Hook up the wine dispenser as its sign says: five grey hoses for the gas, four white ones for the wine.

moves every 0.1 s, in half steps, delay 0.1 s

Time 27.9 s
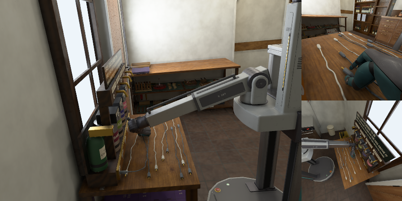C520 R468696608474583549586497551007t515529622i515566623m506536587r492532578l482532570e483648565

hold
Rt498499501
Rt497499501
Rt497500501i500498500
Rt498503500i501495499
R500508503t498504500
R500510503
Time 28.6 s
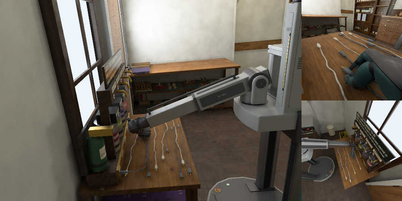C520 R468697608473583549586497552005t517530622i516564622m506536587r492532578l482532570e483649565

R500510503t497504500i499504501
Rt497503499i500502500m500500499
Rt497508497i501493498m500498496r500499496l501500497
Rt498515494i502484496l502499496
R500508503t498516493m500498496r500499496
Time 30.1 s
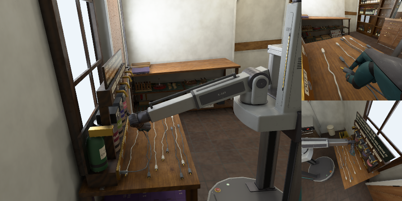C520 R468682600469583546580497559000t516536621i516563622m507532574r492528567l483530558e487635558

R502448408497470500500i501495499m500501498
R502452411499470498500t501508498i501493499m500500498r500501498
R502450411500470500500t501505498i501495499
R500450409497470500500t501507498i501492498m500500499
R500450409497470500500t501508497i501490498
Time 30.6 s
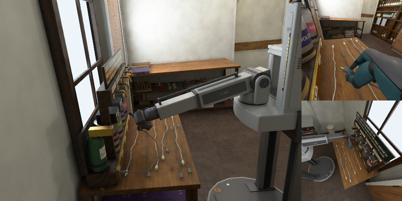C520 R469668574458584535560497580000t517536621i516563622m507532570r492529564l483531556e500622536

R500452412499470498500t502511496i501488497
R500450412499470498500t502513495i502487496
R500450409497470500500t502514494i502485496
R500450409497470500500
R500450412499470498500t502516494i502485496
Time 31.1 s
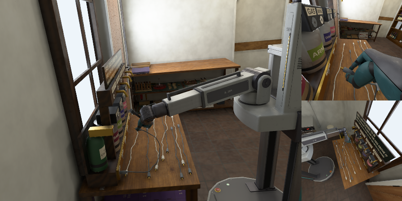C520 R469653547451585520535498594000t517536621i516562622m507532570r492529564l483531556e510609518

R500450412499470498500t503516494i503483495
R499450411499470498500t503517494i503482495
R499450411497470500500
R497450412496470498500
R497450412497470497500
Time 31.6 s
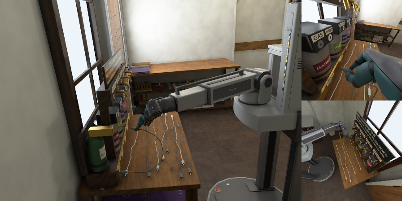C520 R469639521449586504507499600000t518537621i516561622m507532570r492529564l483531556e519597502

R494450415499470498500t502519492
R490456421499472498500
R473466441499480498500
R457480466500488500500
R451490487498494501500t502517493i502487496
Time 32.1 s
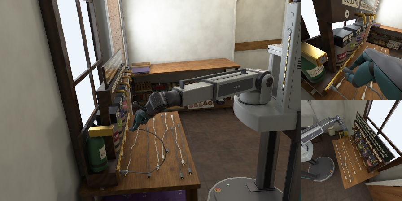C520 R467627498451587491482500598000t518536622i516561622m507532570r492529564l483531556e521585489

R456498498t502511496i501493498r499500498
R474500504t501508497i500495499
R493500504i500493499
Rt501507498r500500499
Ri501491498
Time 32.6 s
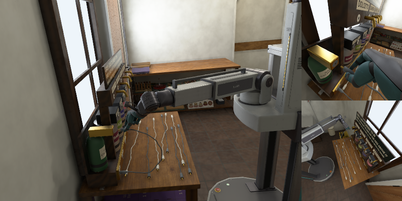C520 R458626496451586489479500598000t519537621i516563622m507532570r492529564l483531556e513584488

hold
hold
hold
R498500501
Rt501509497i501493499
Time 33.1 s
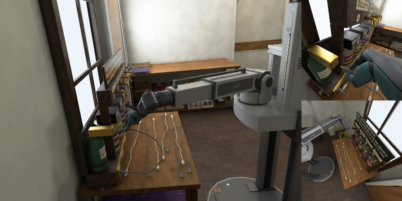C520 R458626496451586489479500598000t519536622i516562622m507532570r492529564l483531556e514584488

hold
R490498501
R477498498
R476498500
R482500500
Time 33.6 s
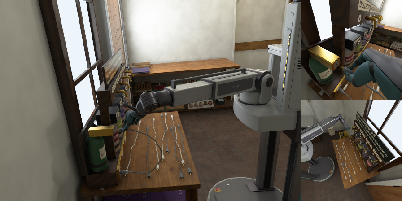C520 R456625496451586489479500598000t519536622i516562622m507532570r492529564l483531556e511584487

R486500502
R490500504
R491498502
R491498502
R491500502
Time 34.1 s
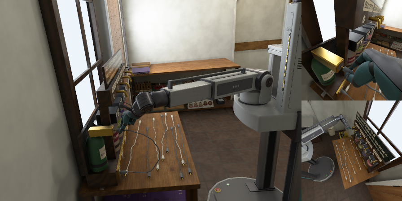C520 R452625495451586489479500598000t519536622i516562622m507532570r492529564l483531556e508584487

hold
Rt502511496i501491498
Rt502513495i501489497
Rt502515494i502486497
R497498503t503523489i504476492m500500501l501500502
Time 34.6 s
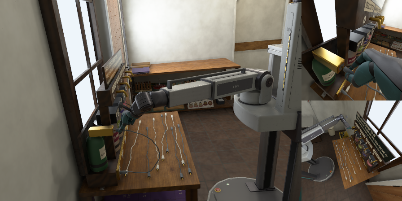C520 R452625495451586489479500598000t518537622i516562622m507532570r492529564l483531556e507584487

R497496503t505532482i507467486
Rt505532481l501500501
R496498501t504533481i507466485
R493500501m500500499
R490500501
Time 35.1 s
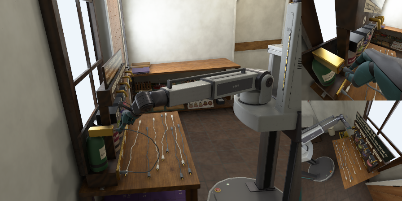C520 R452625495451586489479500598000t519538621i516561622m507532571r492529564l483531557e507584487

R484502500
R480502499500498500500
R479504497
R479504494
R476504491t502532481i507465484
